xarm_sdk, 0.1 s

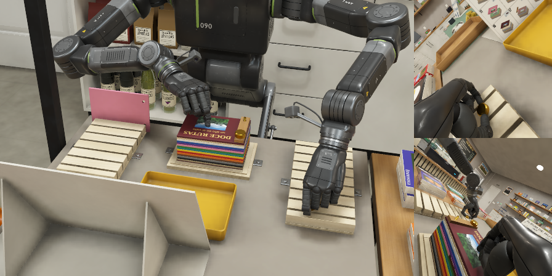R 497 59 884, 36 44 -82, 52 64 57, 0, tips 21 44 80, 17 48 125, 6 44 74, -10 40 66, -22 38 59. L 666 331 815, -1 0 -100, -98 17 1, 11, tips 17 -29 106, 17 -65 108, 6 -45 62, -10 -43 56, -22 -42 51. Camera 1547 304 1531, -82 -19 -54, -24 97 2
right.set_servo_cartesian([497.2, 59.2, 883.8, 145.5, 0.2, 140.6])
right.set_gripper_position(0)
right.move_thumb(21.2, 44.3, 80.3)
right.move_index(17.1, 48.2, 124.6)
right.move_middle(5.9, 44.0, 74.3)
right.move_ring(-10.1, 39.9, 66.4)
right.move_little(-21.9, 38.4, 59.4)
left.set_servo_cartesian([665.7, 331.2, 815.4, 179.6, -0.1, -100.0])
left.set_gripper_position(100)
left.move_thumb(17.2, -28.7, 106.4)
left.move_index(17.4, -65.0, 108.0)
left.move_middle(6.4, -44.9, 62.2)
left.move_ring(-10.1, -43.2, 55.5)
left.move_little(-22.2, -42.0, 50.7)

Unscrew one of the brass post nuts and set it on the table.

right.set_servo_cartesian([498.2, 58.3, 859.7, 147.8, 0.1, 140.1])
right.move_thumb(21.4, 43.8, 80.2)
right.move_index(20.2, 31.9, 117.3)
right.move_middle(5.9, 44.0, 74.2)
right.move_ring(-10.1, 40.3, 67.1)
right.move_little(-21.9, 38.4, 59.3)
left.set_servo_cartesian([666.7, 331.5, 814.0, 179.6, -0.1, -99.9])
left.set_gripper_position(123)
left.move_thumb(17.2, -26.1, 106.4)
left.move_index(17.5, -66.6, 107.9)
left.move_middle(6.5, -44.9, 62.1)
left.move_ring(-10.4, -42.6, 55.8)
left.move_little(-21.8, -42.0, 50.7)
